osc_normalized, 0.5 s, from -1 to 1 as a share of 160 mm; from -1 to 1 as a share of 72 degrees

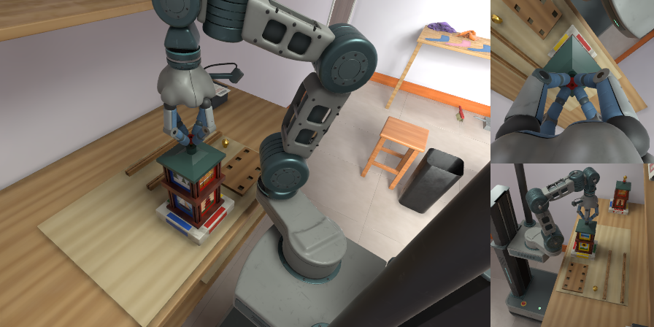R 385 68 298, 0 0 -100, -6 100 0, 16, tips 0 -18 157, 18 0 157, 0 17 157, -18 0 157. Base. Camera 31 381 655, 40 -61 -68, -80 -60 8

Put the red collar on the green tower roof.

[0.000, 0.002, -0.069, 0.000, 0.000, 0.000, 0.99, 0.000, 0.000, 0.000, 0.001, -0.006, 0.000, 0.000, 0.000, 0.000, 0.000, -0.006, 0.000, 0.000, 0.000, 0.000]
